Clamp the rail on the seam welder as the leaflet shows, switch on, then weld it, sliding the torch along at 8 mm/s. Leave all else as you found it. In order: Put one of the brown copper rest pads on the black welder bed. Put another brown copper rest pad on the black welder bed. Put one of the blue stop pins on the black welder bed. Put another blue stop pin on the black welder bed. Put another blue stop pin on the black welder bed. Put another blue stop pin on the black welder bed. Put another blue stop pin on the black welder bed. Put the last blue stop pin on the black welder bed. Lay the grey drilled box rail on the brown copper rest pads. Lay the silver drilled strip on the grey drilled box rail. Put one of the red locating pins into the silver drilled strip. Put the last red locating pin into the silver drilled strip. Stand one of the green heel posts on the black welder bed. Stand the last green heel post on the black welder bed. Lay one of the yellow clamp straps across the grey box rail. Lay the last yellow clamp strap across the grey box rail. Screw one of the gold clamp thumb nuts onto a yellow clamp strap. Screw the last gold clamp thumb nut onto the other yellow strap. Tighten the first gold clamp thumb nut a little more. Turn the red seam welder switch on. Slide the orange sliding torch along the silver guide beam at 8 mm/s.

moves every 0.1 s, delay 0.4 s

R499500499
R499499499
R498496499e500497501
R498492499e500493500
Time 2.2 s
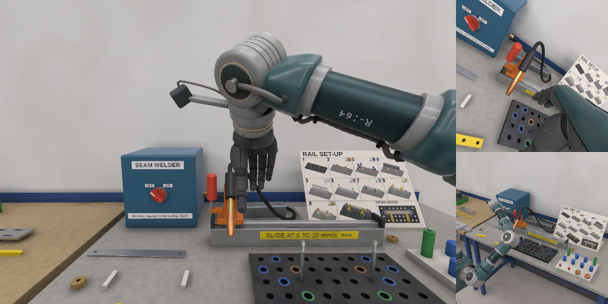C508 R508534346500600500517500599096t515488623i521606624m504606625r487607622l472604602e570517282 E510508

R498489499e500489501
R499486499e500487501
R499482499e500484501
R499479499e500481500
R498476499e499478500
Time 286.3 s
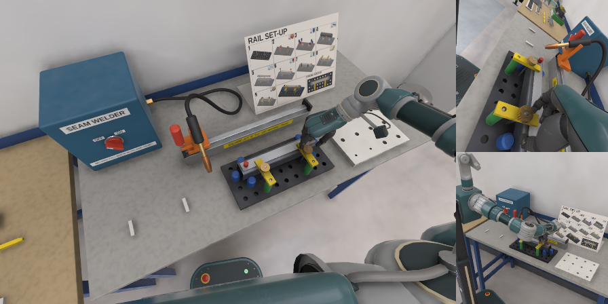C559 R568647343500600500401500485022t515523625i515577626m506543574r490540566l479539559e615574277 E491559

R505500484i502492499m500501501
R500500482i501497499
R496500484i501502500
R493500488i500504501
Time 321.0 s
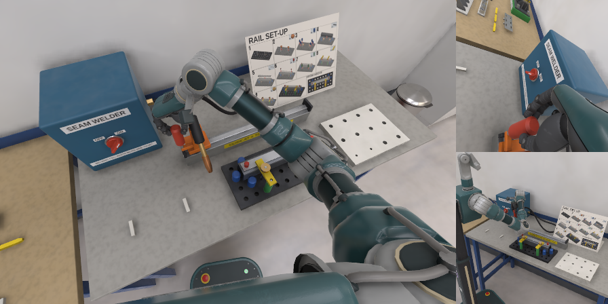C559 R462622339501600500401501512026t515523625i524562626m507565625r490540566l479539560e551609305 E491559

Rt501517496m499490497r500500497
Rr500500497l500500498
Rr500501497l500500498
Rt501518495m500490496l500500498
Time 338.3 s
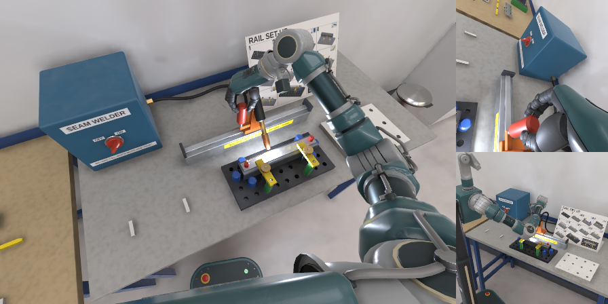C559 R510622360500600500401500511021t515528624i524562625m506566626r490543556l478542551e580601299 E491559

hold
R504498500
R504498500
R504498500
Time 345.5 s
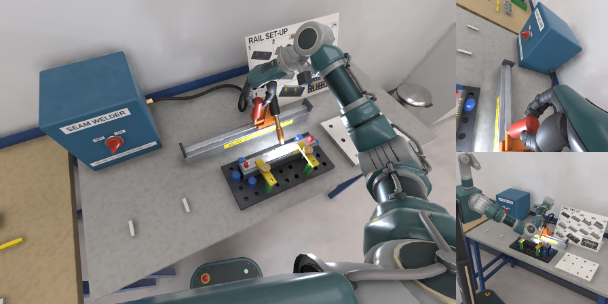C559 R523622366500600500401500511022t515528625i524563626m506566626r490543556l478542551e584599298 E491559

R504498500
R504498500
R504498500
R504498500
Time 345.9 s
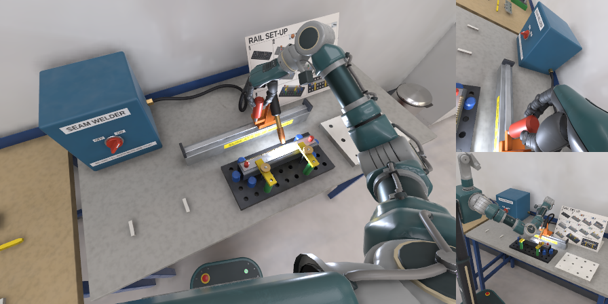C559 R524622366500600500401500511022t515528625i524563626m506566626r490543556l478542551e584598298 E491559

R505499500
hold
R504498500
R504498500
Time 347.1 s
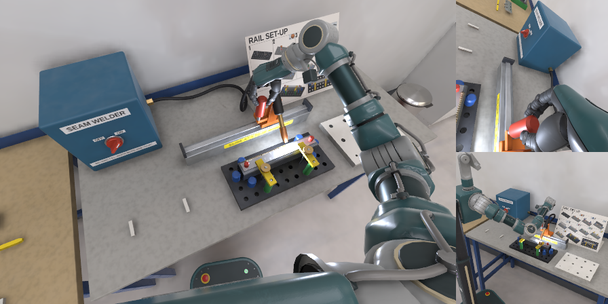C559 R526622367500600500401500511022t515528625i524563626m506566626r490543556l478542551e585598298 E491559

R504498500
hold
R504498500
R504498500
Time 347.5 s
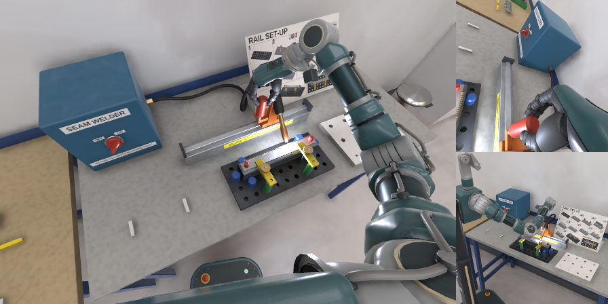C559 R526622368501600500401501511022t515527625i524562626m506566626r490543556l478542551e585598298 E491559

R504498500
R504498500
R504498500
R504498500
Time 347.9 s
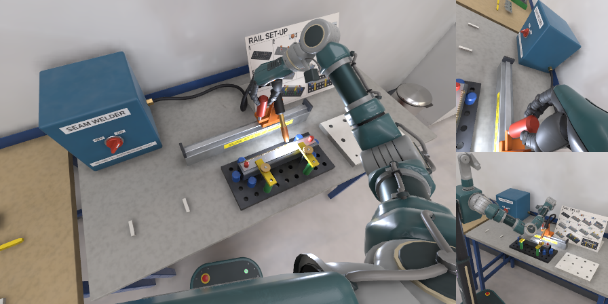C559 R527622368501600500401501511022t515528625i524562626m506566626r490543556l478542551e585598298 E491559

R504498500t501517495
R504498500
R505498500
hold
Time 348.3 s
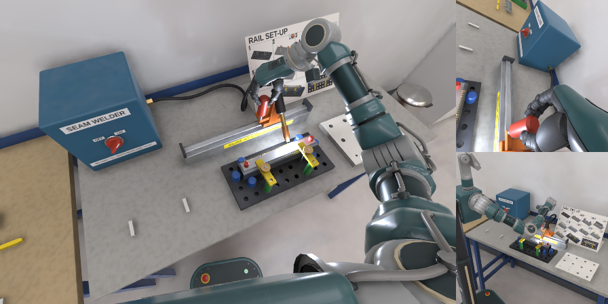C559 R528622368501600500401501511022t515527625i524562626m506566626r490543556l478542551e585597298 E491559

R504498500
R504498500
R504498500
R504498500
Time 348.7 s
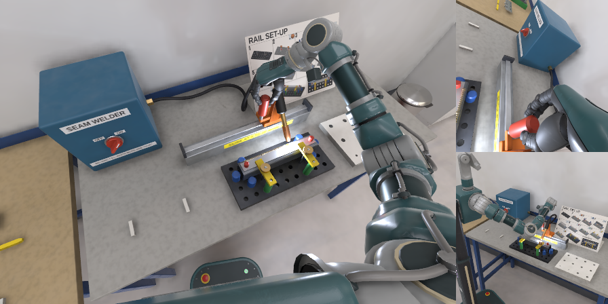C559 R529622369501600500401501511022t515528625i524562626m506566626r490543556l478542551e586597298 E491559

R504498500
R504498500
R504498500
R504498500
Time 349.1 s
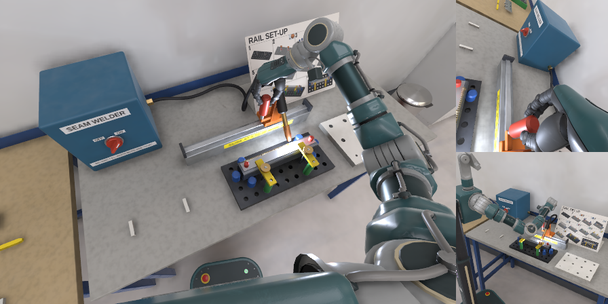C559 R529622369501600500401501511022t515528625i524562626m506566626r490543556l478542551e586597298 E491559

R504498500
R505498500
hold
R504498500
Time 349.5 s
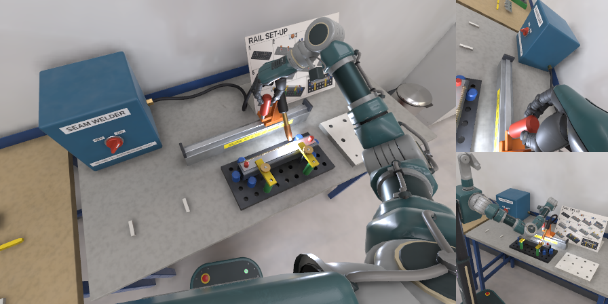C559 R530622369501600500401500511022t515528625i524562626m506566626r490543556l478542551e586597298 E491559

R504498500
R504498500
R504498500
R504498500
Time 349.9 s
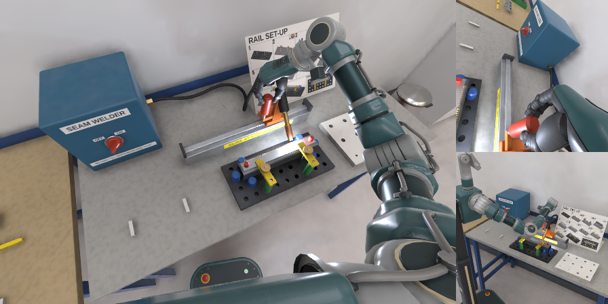C559 R531622369500600500401500511022t515528625i524562626m506566626r490543556l478542551e586597298 E491559

R505498500
R505498500
hold
R504498500
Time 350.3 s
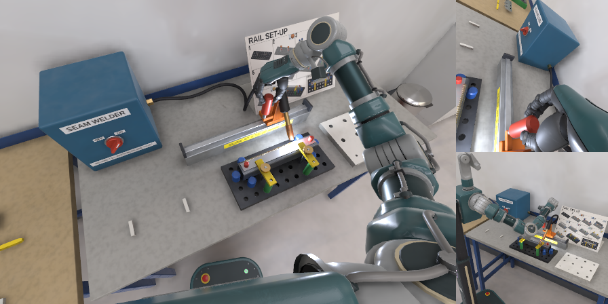C559 R531622370500600500401500511022t515528625i524562626m506566626r490543556l478542551e586596298 E491559

R504498500
R504498500
R504498500
R504498500
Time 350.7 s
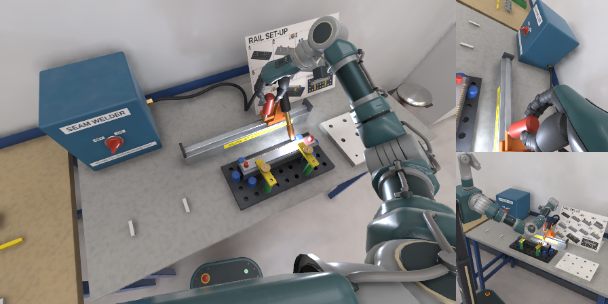C559 R532622370500600500401500511022t515528625i524562626m506566626r490543556l478542551e586596298 E491559

R504498500
R504498500
R504498500
R504498500
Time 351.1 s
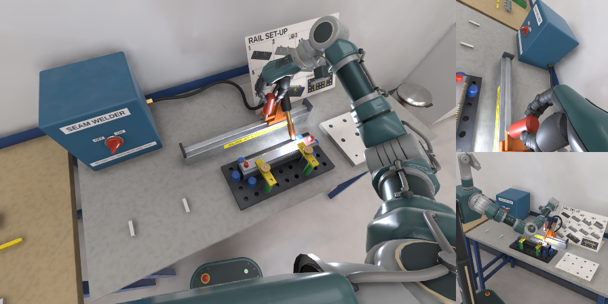C559 R533622371500600500401500511022t515528625i524562626m506566626r490543556l478542551e586596298 E491559

R504498500
R504498500
R504498500
R504498500
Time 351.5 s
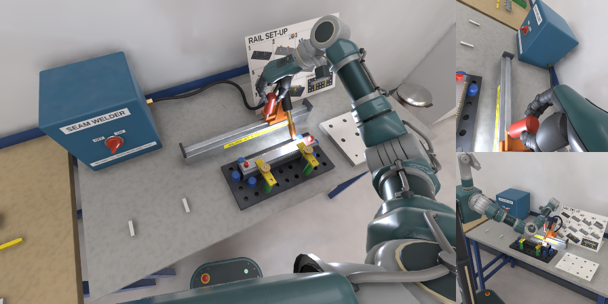C559 R534622371500600500401500511022t515528625i524562626m506566626r490543556l478542551e586596299 E491559

R504498500
R504498500
R504498500
hold
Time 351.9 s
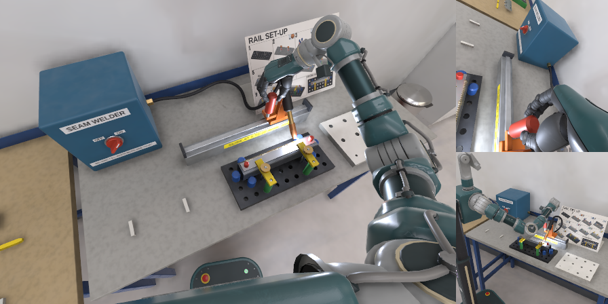C559 R534622371500600500401500511022t515528625i524562626m506566626r490543556l478542551e587596299 E491559

R504498500
hold
R504498500
hold
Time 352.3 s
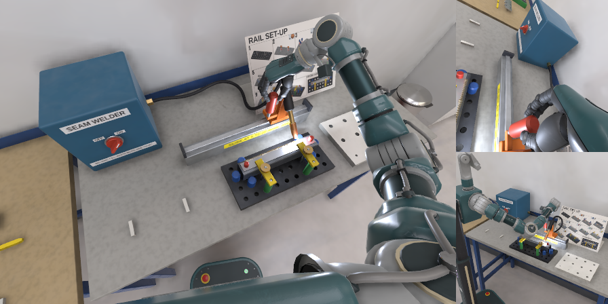C559 R535622372500600500401500511022t515528625i524562626m506566626r490543556l478542551e587595299 E491559

R504498500
R504498500
R504498500
R504498500
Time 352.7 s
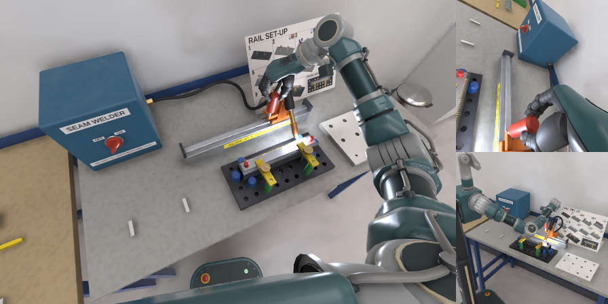C559 R536622372500600500401500511022t515527625i524562626m506566626r490543556l478542551e587595299 E491559

R504498500
R504498500
R504498500
hold
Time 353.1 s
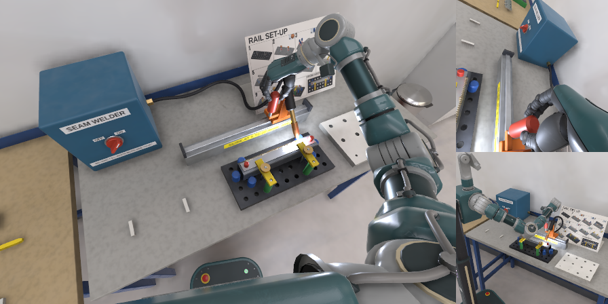C559 R537622372501600500401501511022t515527625i524562626m506566626r490543556l478542551e587595299 E491559

hold
hold
hold
R502498499
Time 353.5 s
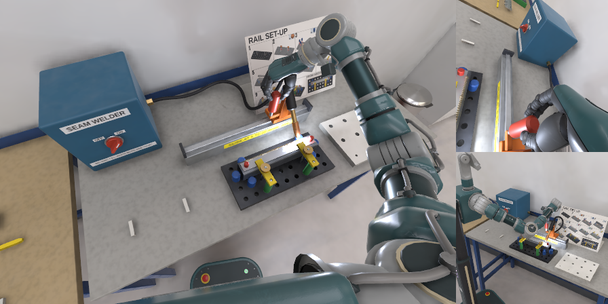C559 R538622373501600500401501511022t515527625i524562626m506566626r490543556l478542551e587595299 E491559

R503498499
R504498500
R504498500
R504498500
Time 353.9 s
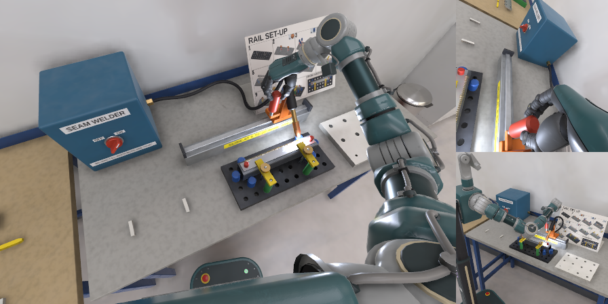C559 R538622373501600500401501511022t515527625i524562626m506566626r490543556l478542551e587595299 E491559

R504498500
R504498500
R504498500
R504498500
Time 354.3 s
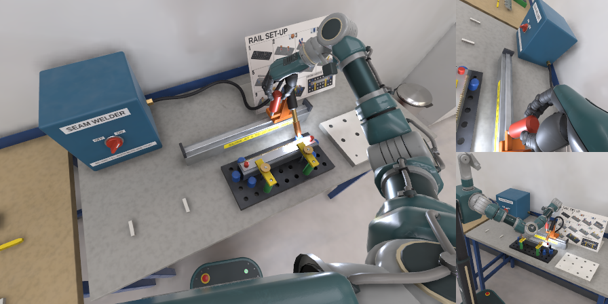C559 R538622373501600500401501511022t515527625i524562626m506566626r490543556l478542551e587595299 E491559

R504498500
hold
R504498500
hold
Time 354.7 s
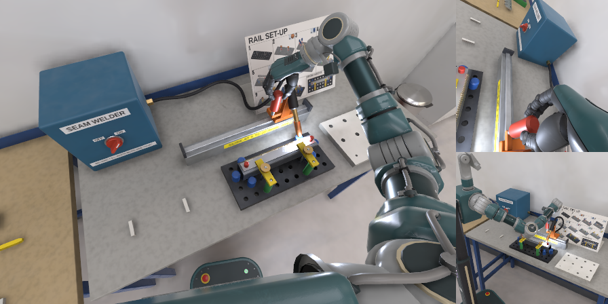C559 R539622373501600500401501511022t515527625i524562626m506566626r490543556l478542551e587594299 E491559

R504498500
R504498500
hold
R504498500
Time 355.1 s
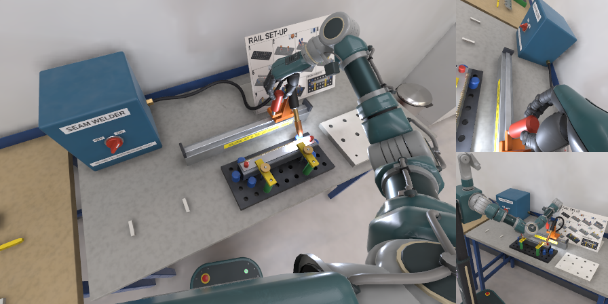C559 R540622374501600500401501511022t515527625i524562626m506566626r490543556l478542551e587594299 E491559

hold
R504498500
R504498500
R504498500
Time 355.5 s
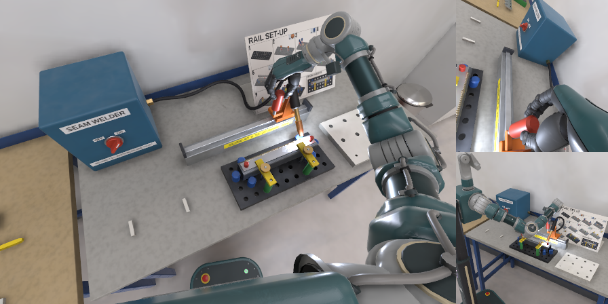C559 R541622374501600500401501511022t515527625i524562626m506566626r490543556l478542551e587594299 E491559

R504498500
R504498500
R504498500
R504498500
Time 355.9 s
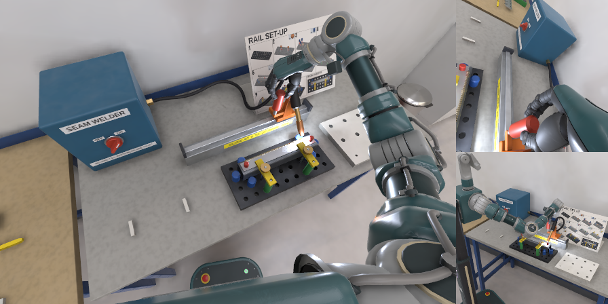C559 R541622374501600500401501511022t515527625i524562626m506566626r490543556l478542551e587594299 E491559

hold
R504498500
R504498500
R504498500
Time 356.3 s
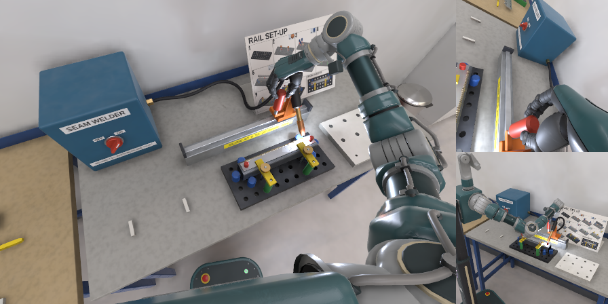C559 R542622375501600500401501511022t515527625i524562626m506566626r490543556l478542551e587594299 E491559

R504498500
R504498500
R504498500
R504498500
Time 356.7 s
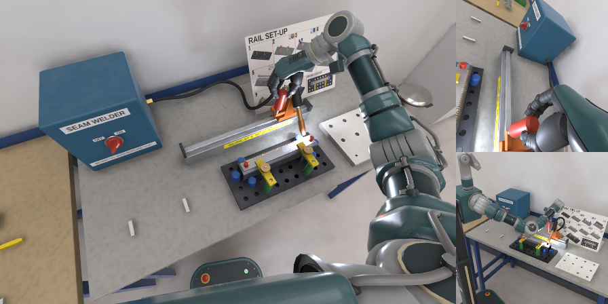C559 R543622375501600500401500511022t515527625i524562626m506566626r490543556l478542551e587593300 E491559

R504498500
R504498500
R504498500
R504498500
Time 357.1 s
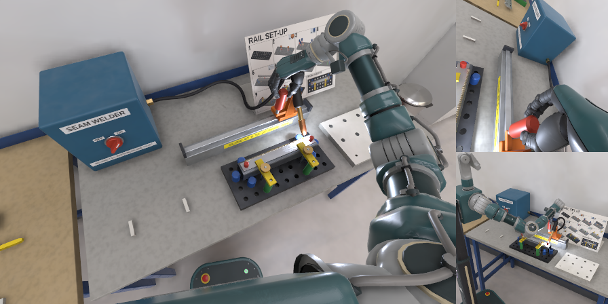C559 R543622375501600500401500511022t515527625i524562626m506566626r490543556l478542551e587593300 E491559

R504498500
R504498500
R504498500
R504498500
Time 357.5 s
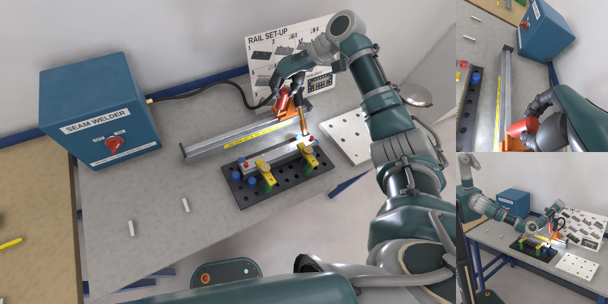C559 R544622376500600500401500511022t515527625i524562626m506566626r490543556l478542551e587593300 E491559

R504498500
R505498500
R507497501
R508497501
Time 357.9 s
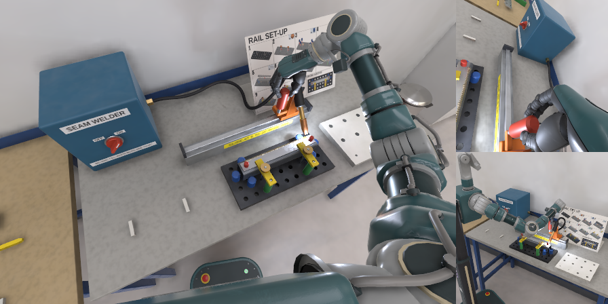C559 R545622376500600500401500511022t515527625i524562626m506566626r490543556l478542551e587593300 E491559

R509498502
R509498502
R508497501
R506497501
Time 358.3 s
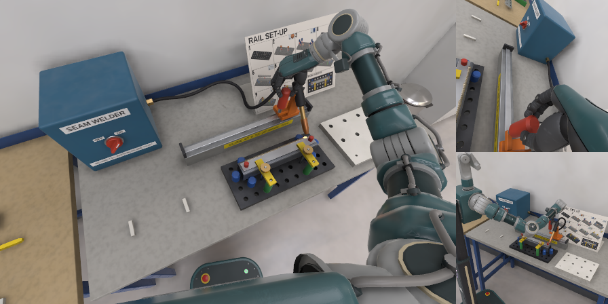C559 R546622376500600500401500511022t515528625i524562626m506566626r490543556l478542551e588592300 E491559

hold
R503497499
hold
hold
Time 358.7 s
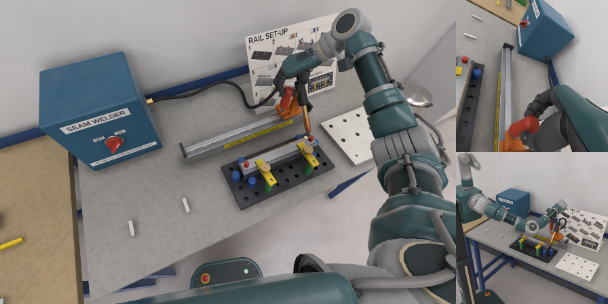C559 R548622377500600500401500511022t515528625i524562626m506566626r490543556l478542551e588592300 E491559

Rt501509498i499494498m500492497
Rt500501500i500500501m500499500
R502496498t500499500i500501500m500501500
R501495498t500498500i500501500m500501500
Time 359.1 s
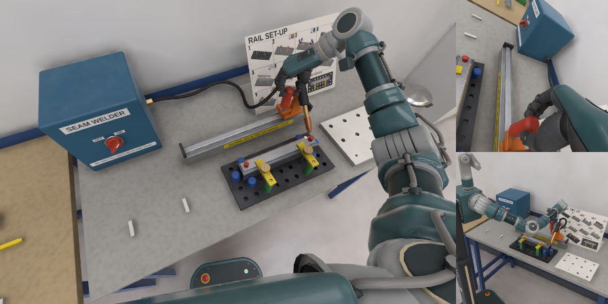C559 R549622377501600500401501511022t515527625i524562626m506566626r490543556l478542551e588592300 E491559

R501490499t500497500i499501499m500500499
R500484499t500497500i499501499m500500499
R500477499t500493500i499509499m500505498r500498504l500499503
R500473497t500489500i500515499m500511498r500499503
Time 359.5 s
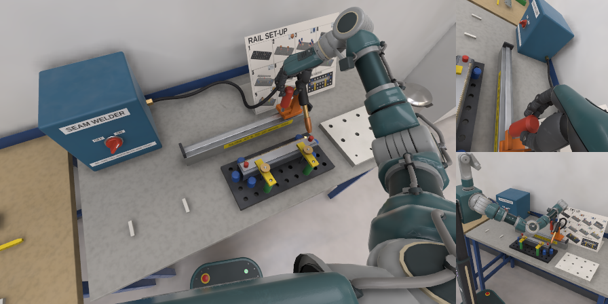C559 R549621377501600500401501511025t515527625i524565627m506568627r490543556l478542551e588591300 E491559

R502469490t500485500i500517500m500515499r500498506l501498506
R505469481r500500504
R510476470m500505500r500500504l500500503
R514485464r500500502l500500502
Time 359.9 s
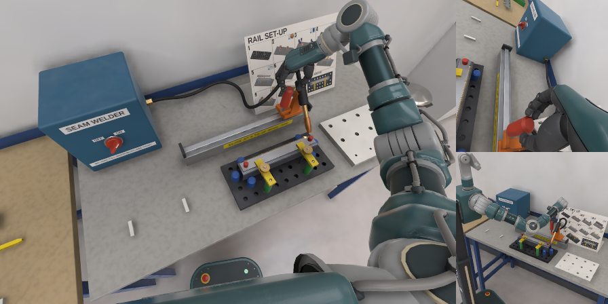C559 R549616378501600500401501512032t515523625i523569625m507571626r490543557l478541551e588589301 E491559

R513492467r500500502l500500502
R509494476
R503497487r500499501
Rr500499501
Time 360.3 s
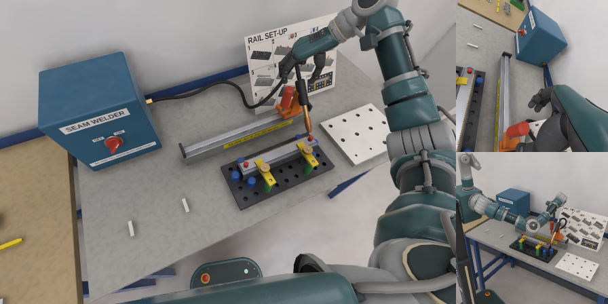C559 R551605371501600501401501512062t515509625i523585625m507585625r490542563l479540557e593587299 E491559

hold
hold
Rr500500501
hold
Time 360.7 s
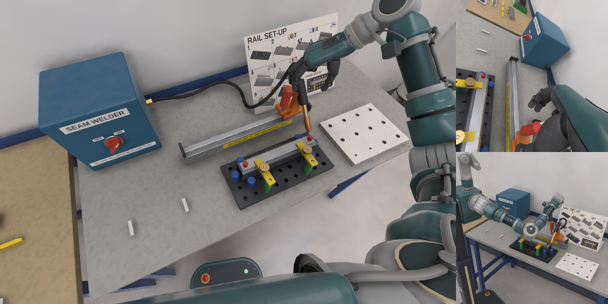C559 R555602362501600501401501512063t515508625i523585625m507586625r490541565l478539559e599587292 E491559

hold
hold
hold
hold
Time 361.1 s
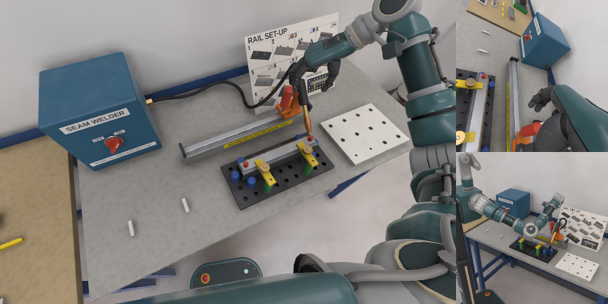C559 R556603362501600500401501512063t515508625i523585625m507586625r490540566l478540559e599587291 E491559

hold
hold
hold
hold
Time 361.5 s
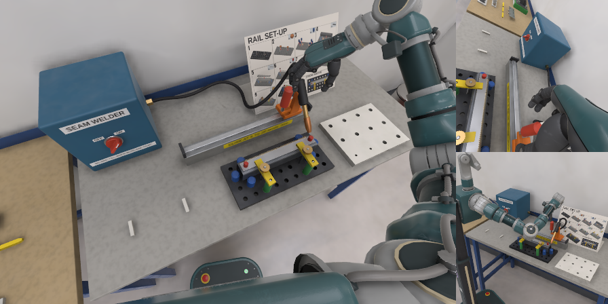C559 R556603362501600500401501512063t515508625i523585625m507586625r490540566l478540559e600587291 E491559

hold
hold
hold
hold
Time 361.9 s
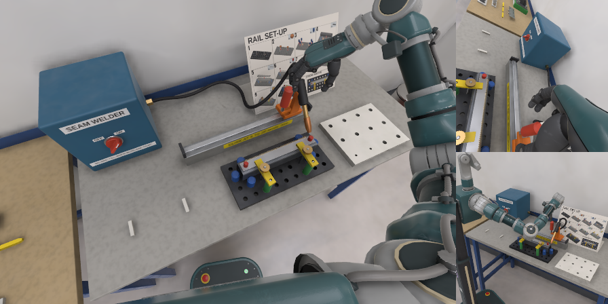C559 R556603362501600500401501512063t515508625i523585625m507586625r490540566l478540559e599587291 E491559

hold
hold
hold
hold
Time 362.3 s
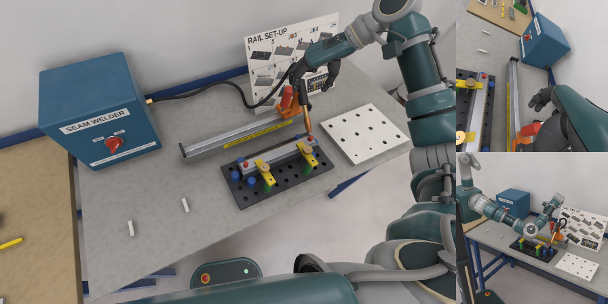C559 R556603362501600500401501512063t515508625i523585625m507586625r490540566l478540559e599587291 E491559

done
